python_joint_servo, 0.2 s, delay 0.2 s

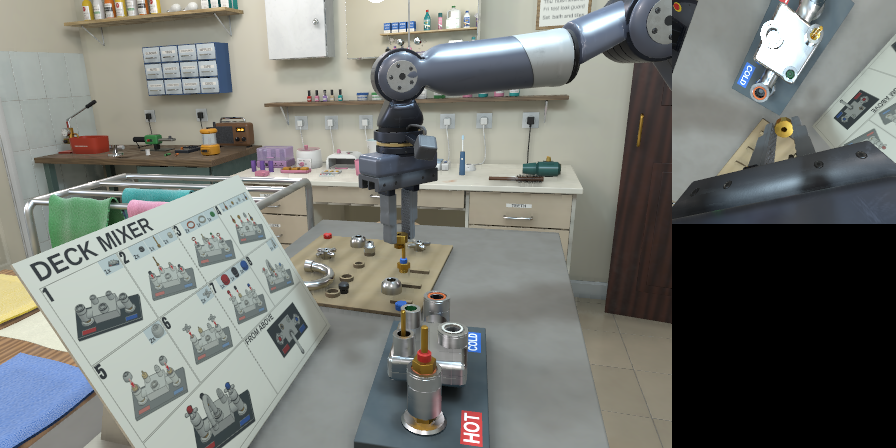R joints -21 53 40 0 86 -122, 629 218 189, 0 0 -100, 60 80 0, 25. Torso joints 529. Base. Camera 473 920 416, 33 -90 -28, -94 -33 -4
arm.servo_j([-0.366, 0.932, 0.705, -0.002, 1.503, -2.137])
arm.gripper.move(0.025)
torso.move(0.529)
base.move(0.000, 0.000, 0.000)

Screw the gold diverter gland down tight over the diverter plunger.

arm.servo_j([-0.524, 1.004, 0.577, 0.000, 1.561, -2.680])
arm.gripper.move(0.000)
